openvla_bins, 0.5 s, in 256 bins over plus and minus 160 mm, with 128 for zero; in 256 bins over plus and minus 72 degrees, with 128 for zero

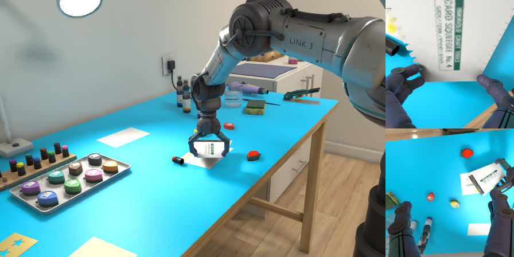R 158 -191 819, 3 93 36, -59 30 -75, 83, tips 0 -50 96, 8 49 97, -8 49 97. L 41 63 781, 4 93 36, 99 1 -15, 58, tips 0 35 91, 8 -36 90, -8 -32 91. Camera 377, -3 -93 -36

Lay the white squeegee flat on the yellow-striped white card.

128 128 128 128 128 128 255 128 128 128 128 128 128 128 128 128 136 136 137 128 111 121 132 128 128 128 128 128 128 128 128 128
